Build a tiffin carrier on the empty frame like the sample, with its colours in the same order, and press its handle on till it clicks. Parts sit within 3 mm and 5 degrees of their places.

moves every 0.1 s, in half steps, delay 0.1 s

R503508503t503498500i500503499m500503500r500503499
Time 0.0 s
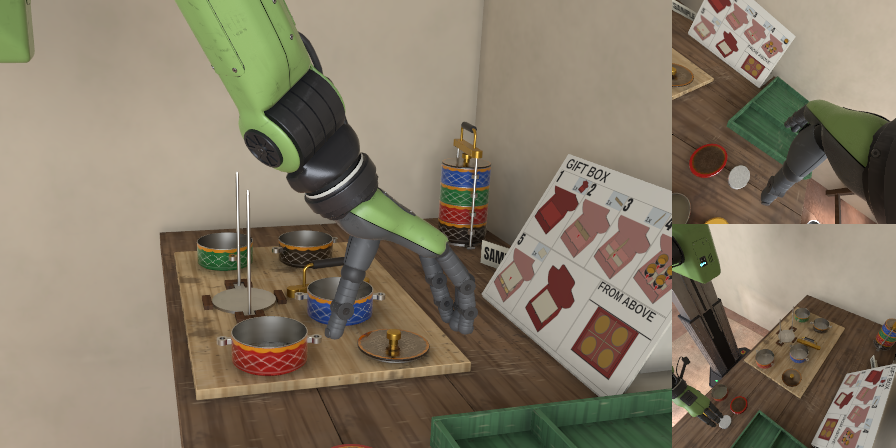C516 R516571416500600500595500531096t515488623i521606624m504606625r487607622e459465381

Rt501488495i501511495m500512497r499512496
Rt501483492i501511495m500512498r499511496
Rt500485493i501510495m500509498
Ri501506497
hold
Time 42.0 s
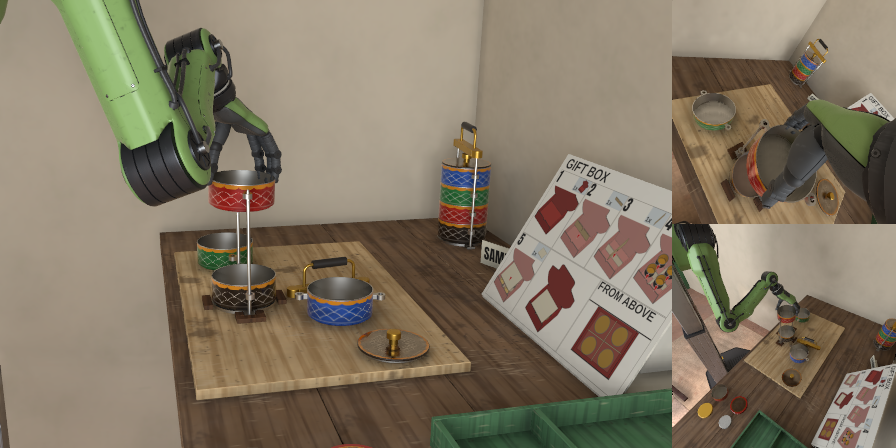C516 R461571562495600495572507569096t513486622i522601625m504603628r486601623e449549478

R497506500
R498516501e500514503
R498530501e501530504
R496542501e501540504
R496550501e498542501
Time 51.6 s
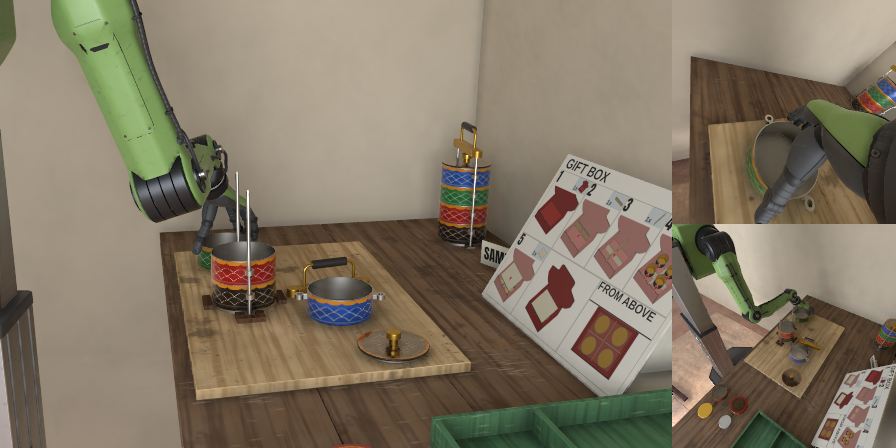C516 R446617612494600501548502588096t517469614i522619618m504620622r486618617e442565515

hold
hold
hold
R500502500
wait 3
Rt502503502i499493503m500489503r501489504
Rt501513507i500490505r500489504
Rt500516508i500490505m500489503r500489504
Rt497515506i500489504m500489502r500489503
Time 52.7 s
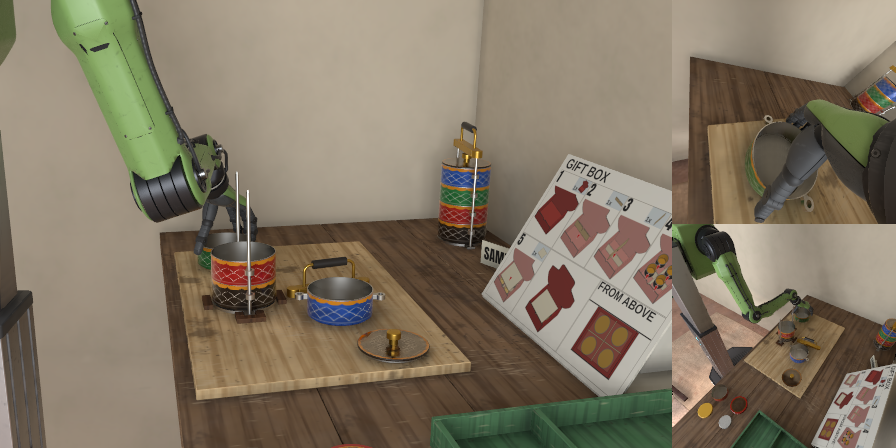C516 R446616612495600501548501588096t518480620i522610623m504610625r486607621e442565515

Rt498513504i500494503m500489502r501490502
Rt496511502i499493502m500489501r501492501
Rt496510502i499491502m500489501r501491501
Rt495513502i499493502m500489501r501489501
Rt496519503r501489501
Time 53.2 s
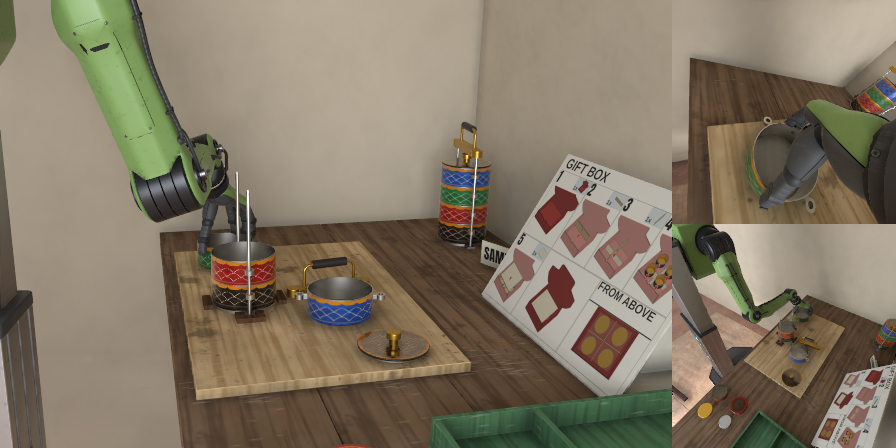C516 R446616612495600502548501588096t515484621i522605624m503602627r486599623e442565515

Rt496521504i499497501
Rt496520503r502489501
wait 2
R498498501e500492503
R498484501e500478503
R497466503r502490501e500464503
R496452501t496515503e501458502
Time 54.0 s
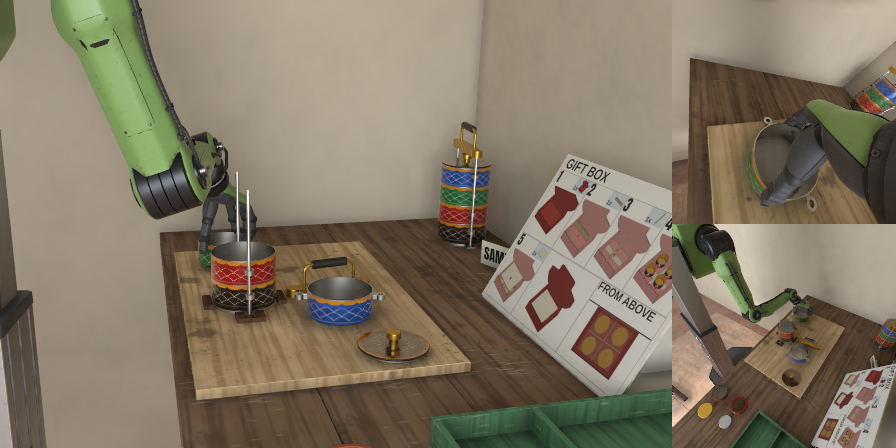C516 R446613612495600501548502588096t515486622i522606624m503604627r486601623e442561515

R497446500e503456500
R500450500e503456500
R500456500t497516503e501456502
R498460501e500456503
R497460500e498456501
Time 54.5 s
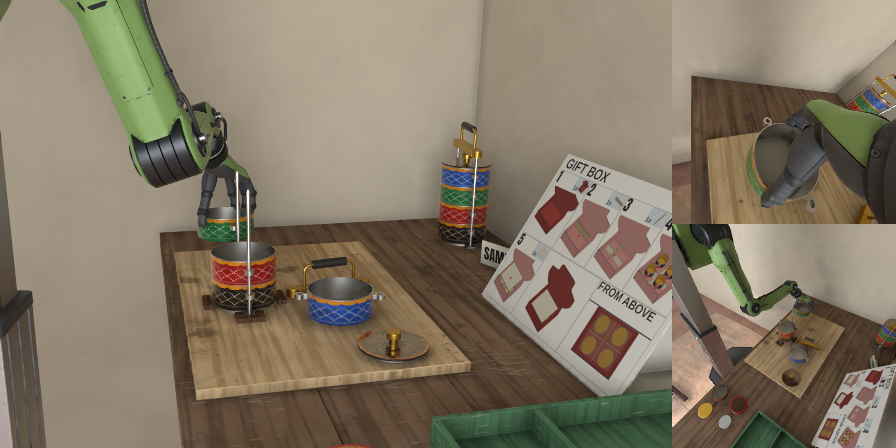C516 R446600612495600501548501588096t515485621i522606624m503603627r486601623e442549515

R497460500e500456500
R497464500e498456501
R497476500e498464501
hold
hold
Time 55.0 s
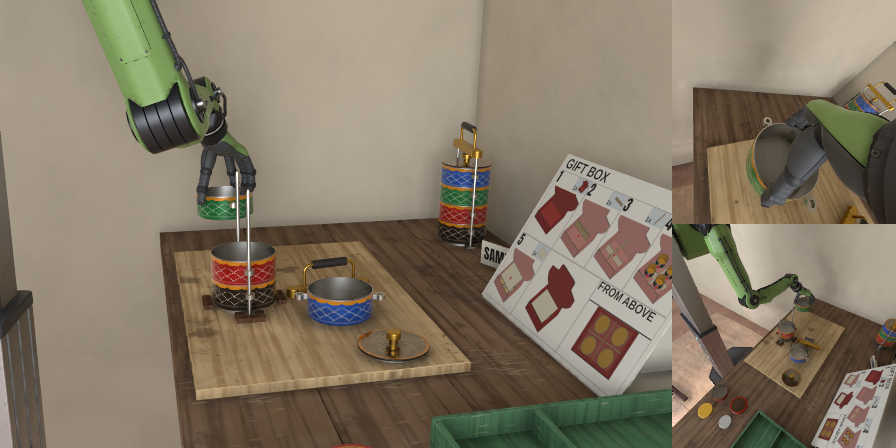C516 R446590612495600501548502588096t515486621i522606624m503603627r486601623e442539515

hold
hold
R502498499
R518490493502502496500
R535480486503504495500
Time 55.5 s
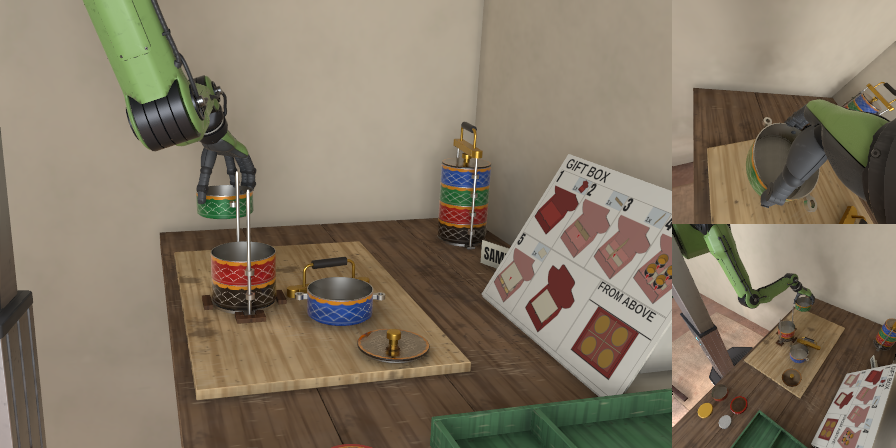C516 R447590612495600501548501588096t515486621i522606624m503603627r486601623e443539515

R554468474505506490500
R566456467505508488500
R571452460507508486500
R571452457507508486500
R566450451505508485500
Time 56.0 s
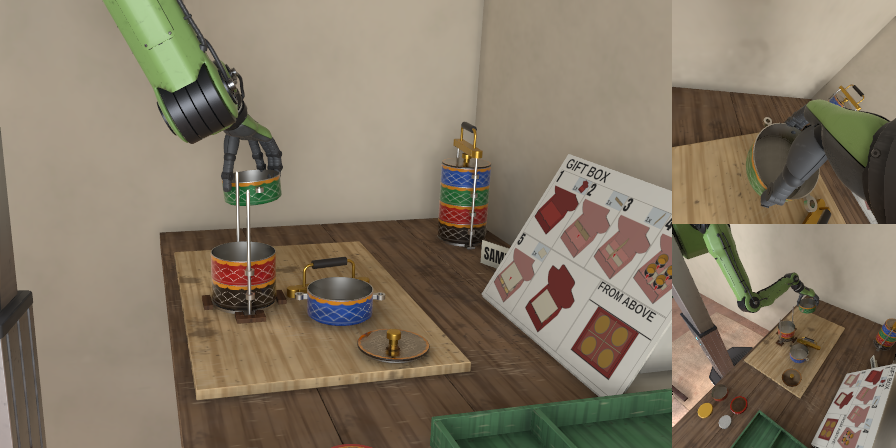C516 R464579603506600507553491584096t515486621i522606624m503603627r486601623e461531504

R558448445503506485500
R541452434500506487500
R525454421497506490500
R504460412495506491500
R487466408493504495500
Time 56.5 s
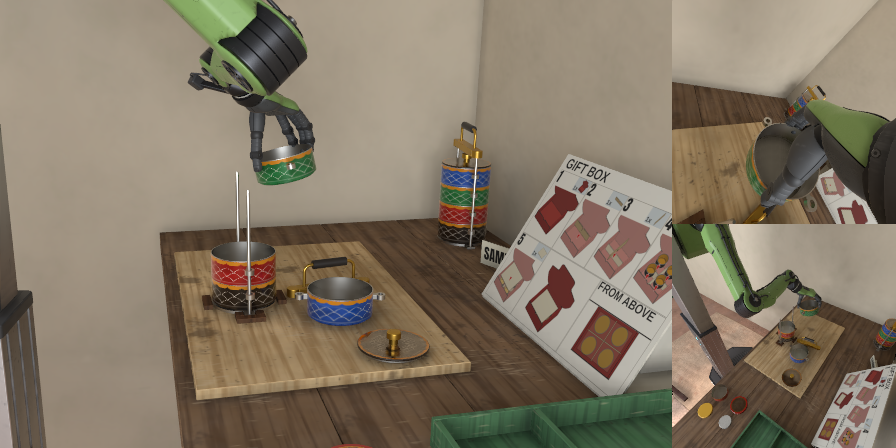C516 R477564586518598507557484581096t515486621i522606624m503603627r486601623e484508493

R470478410493502501500
R454488413494500508500
R445504426496500520500
R441520443498498528500
R455534462499500530500
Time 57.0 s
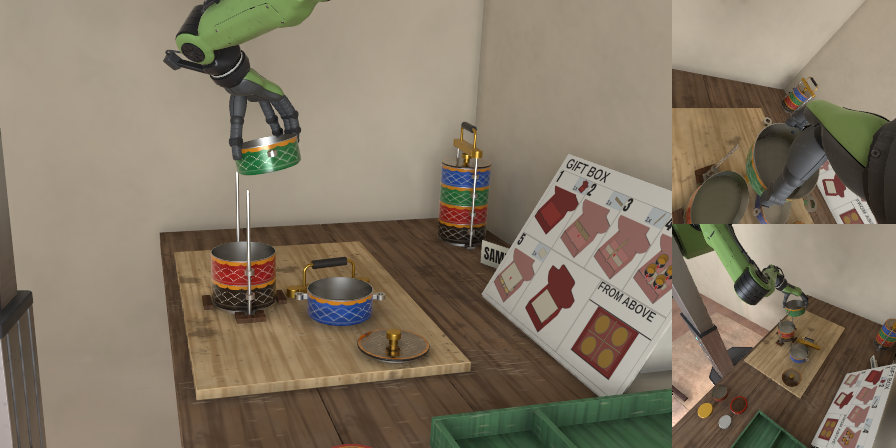C516 R467559565509600503558493581096t515486621i522606624m503603627r486601623e496483494

R473538478500502524500
R489534491502502514500
R495528497501500507500
R497518500
hold
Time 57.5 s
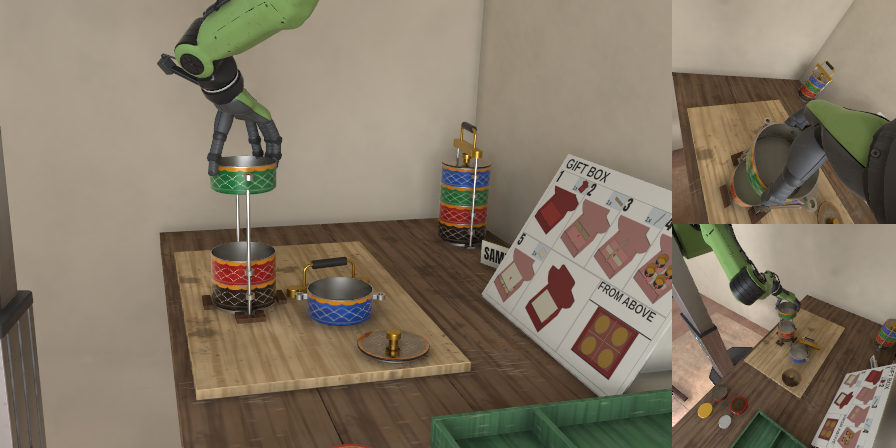C516 R461567561493600503559501581096t515486621i522606624m503603627r486601623e494487488

R498504501
hold
hold
R499504498
hold
hold
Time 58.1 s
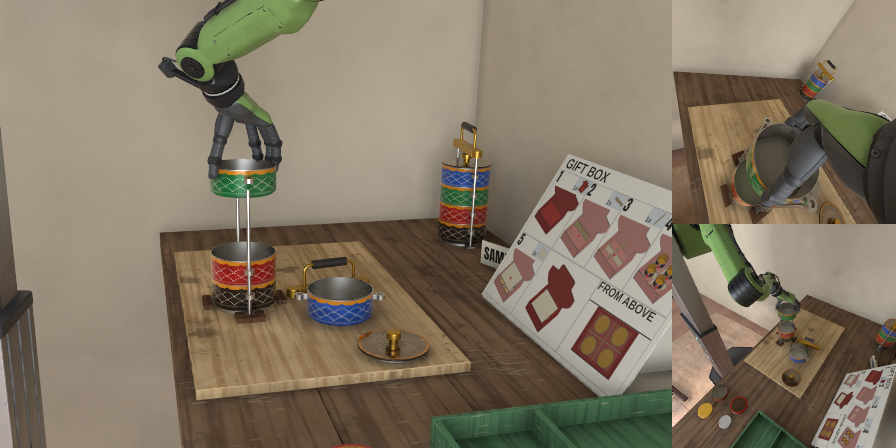C516 R462567561493600503559501581096t515486621i522606624m503603627r486601623e494487488

R497504500
hold
R497504500
hold
hold
R497508500501500502500
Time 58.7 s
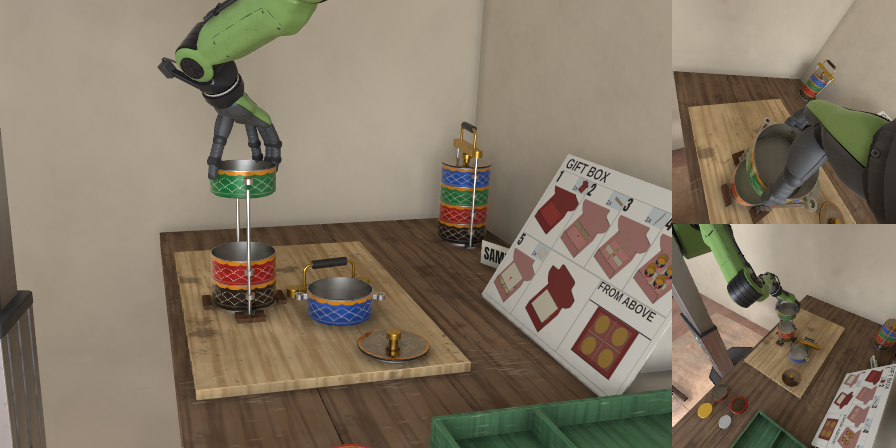C516 R461567561493600503559501581096t515486621i522606624m503603627r486601623e493488488

R497514500
R497516500501500502500
R497514500
R499514498
R499514498
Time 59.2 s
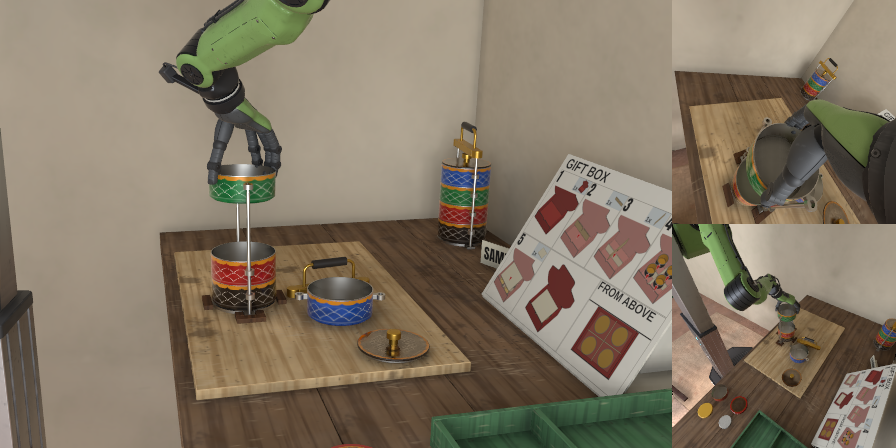C516 R461570561492600504559502581096t515486621i522606624m503603627r486601623e491492484

R497514500
R497514500501500502500
hold
hold
hold
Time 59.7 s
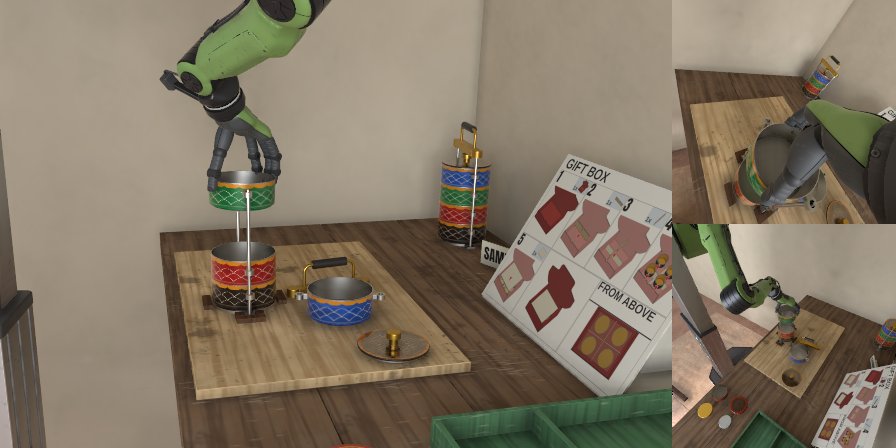C516 R461572561491600504559502581096t515486621i522606624m503603627r486601623e489495482

hold
hold
R500502500
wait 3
R499506498
R499518498e505506506
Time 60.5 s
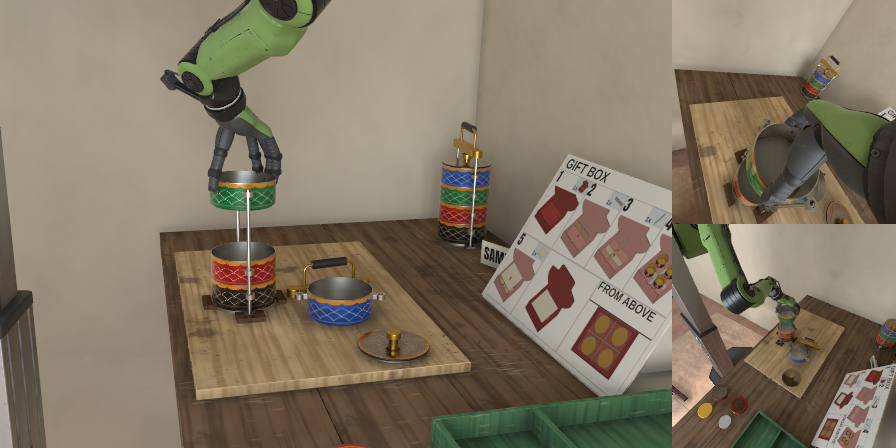C516 R461572561491600504559502581096t515486621i522606624m503603627r486601623e489495482

R497534500e505524506
R497548500e501540502
R499554498e497548497
R499548498e501538502
R499540498e509528508
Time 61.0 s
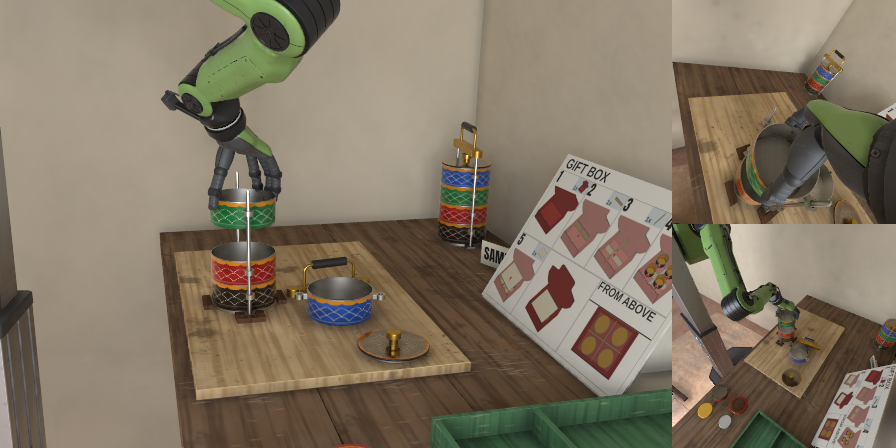C516 R461583561491600503559502581096t515486621i522606624m503603627r486601623e487507481

R497538500e509526508
R499542498e508530506
R500542500e509528508
R499534498e516518515
R499520498e523500520
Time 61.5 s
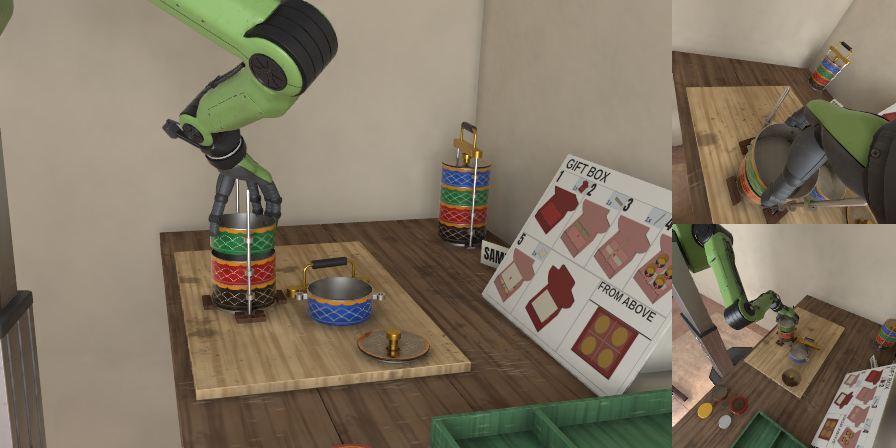C516 R461593561491600504559502581096t515486621i522606624m503603627r486601623e488517481

Re516492515
hold
hold
hold
Rt498512503i500499501m500495501r501496501
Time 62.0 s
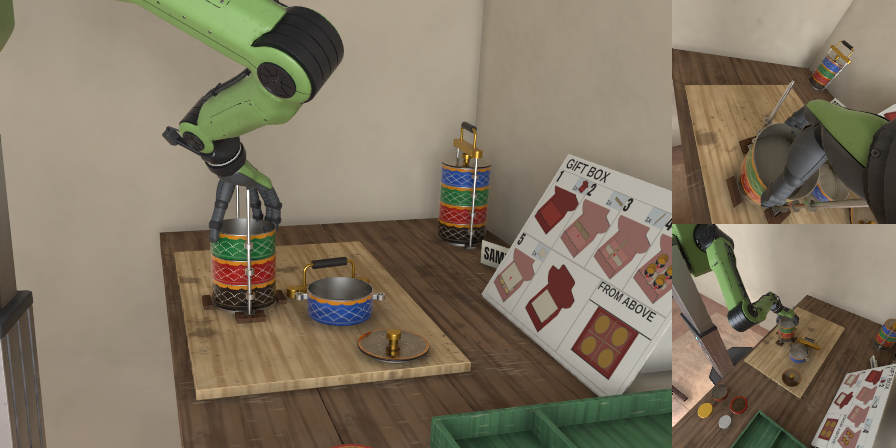C516 R461594562492600504559502581096t515485621i522606624m503603627r486601623e489517482

Rt499491497i501505498m500511498r499511497
Rt499489495i502505498
Rt500489495i502508496m500511497r499511497
Rt500491494i501508496m500509497r499508497
Rt500494496i499508496m501507498r500506498
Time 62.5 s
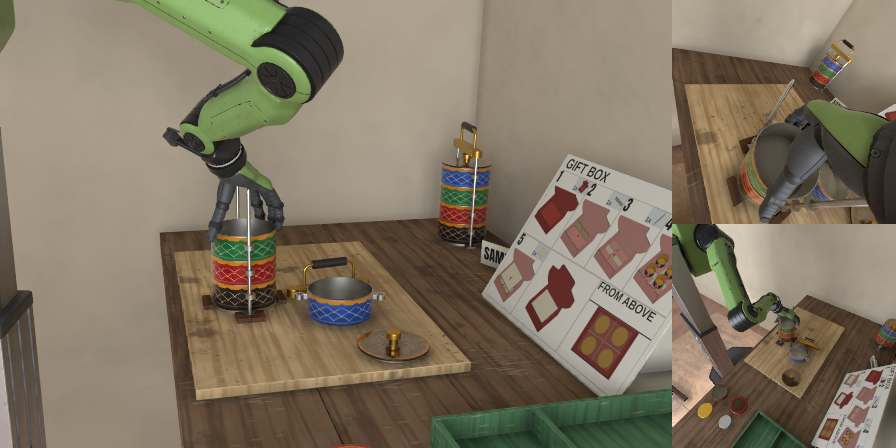C516 R461594561491600504559502581096t514473616i524614620m503617624r485614619e489517482

Ri499503498m501504499r501505498
Rt501498499i499501499r501502499
Rt502500501r501501500
Ri500499501
Rt500500501
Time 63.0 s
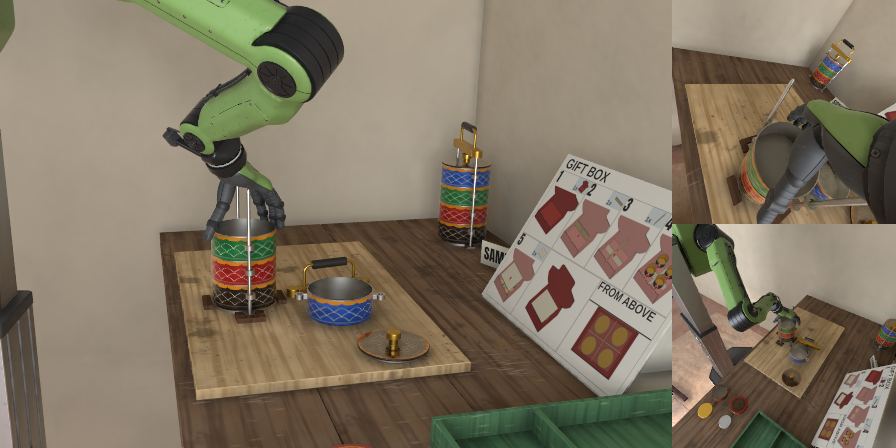C516 R461594561491600504559502581096t515471615i523618618m504620623r486618618e489517482

Ri500499501
Ri500501499
hold
R497496500t499494496e505484506
R497480500i500504498e505468506
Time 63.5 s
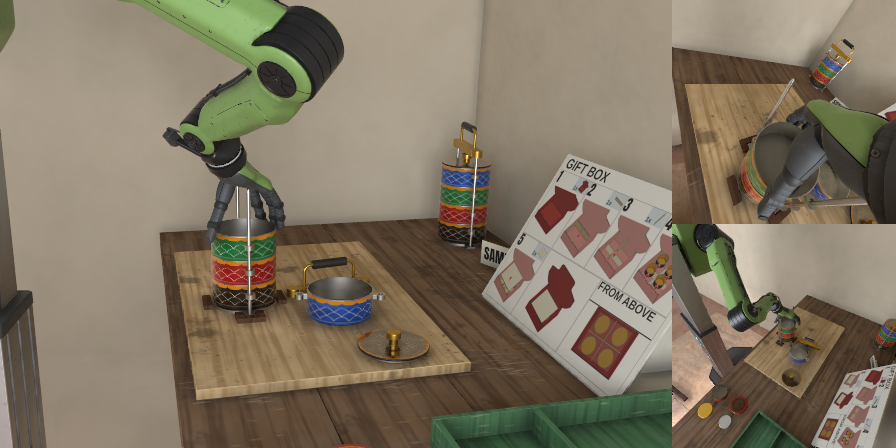C516 R461594561491600504559502581096t515474617i523615620m504620623r486618618e489516482

R500464500e508450509
R500452500i500504498e513434515
R499448498e517428520
R499452498e514434517
R500458500e509442511
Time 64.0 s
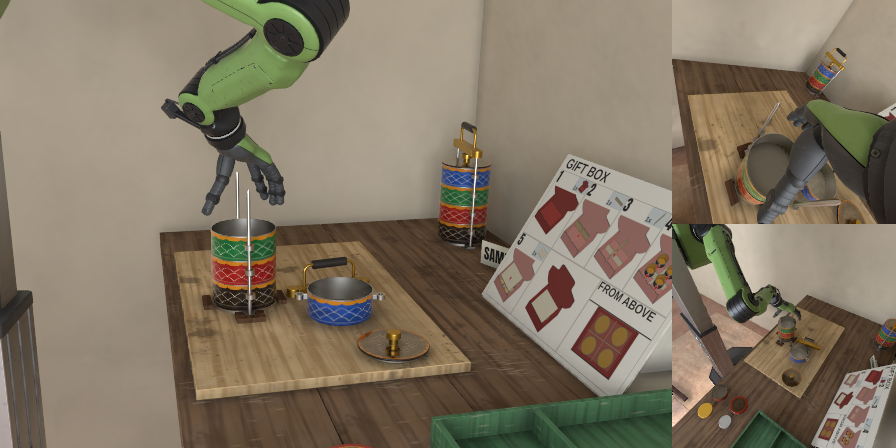C516 R461580561491600504559502581096t514470614i523619618m504620623r486618618e491502484

R500460500e505448506
R497464500e500458500
R497476500e491474489
hold
hold
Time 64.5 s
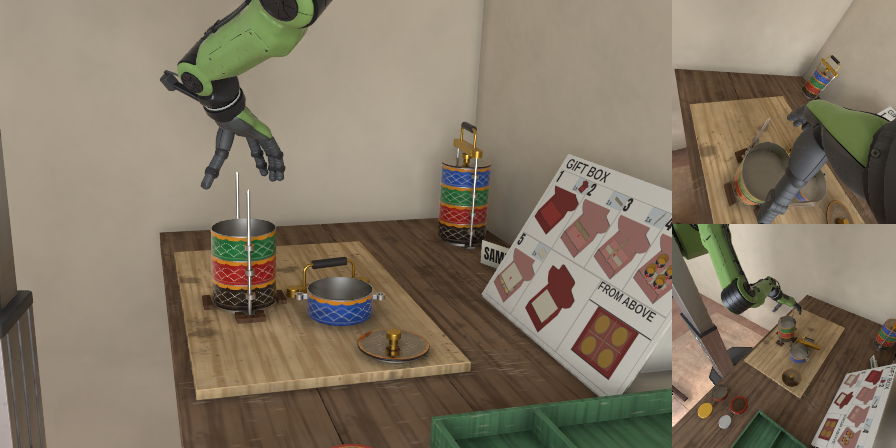C516 R461572561491600504559502581096t514470614i523619618m504620623r486618618e488495482

hold
hold
hold
R497488500500500497500
R497476500499500496500
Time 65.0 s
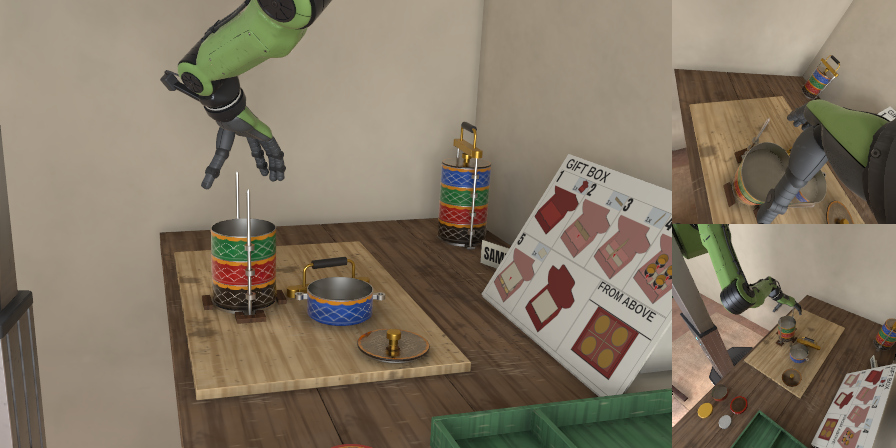C516 R461571561492600504559502581096t514470614i523619618m504620623r486618618e489494483

R499484498
hold
hold
hold
B501500499
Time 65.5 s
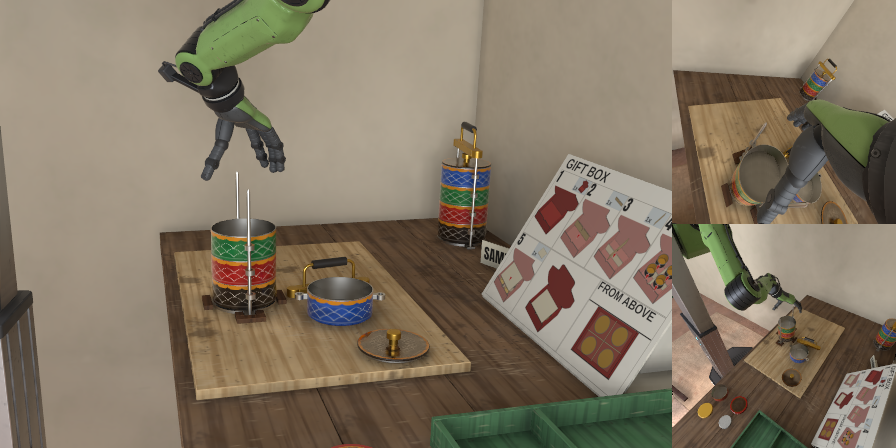C516 R461569561493600503559501581096t514470614i523619618m504620623r486618618e492491486

B504500489
B510500474
B515500465
B514500468
B507500482
